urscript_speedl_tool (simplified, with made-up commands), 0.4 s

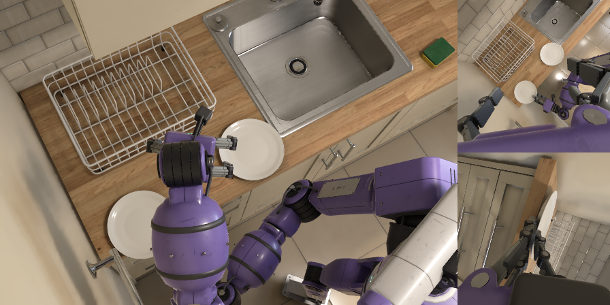R -100 1547 258, -70 37 61, -28 -93 25, 3. L -15 1039 372, 5 90 43, 99 1 -13, 128. Camera 2473, 5 94 33, 100 -6 0

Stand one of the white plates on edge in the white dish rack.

right: speedl(in_tool([-0.001, 0.032, -0.001, -0.02, 0.01, 0.02]), a=5)
right: rq_move(255)
left: speedl(in_tool([0.000, 0.000, 0.000, 0.00, 0.00, 0.00]), a=5)
left: rq_move(0)
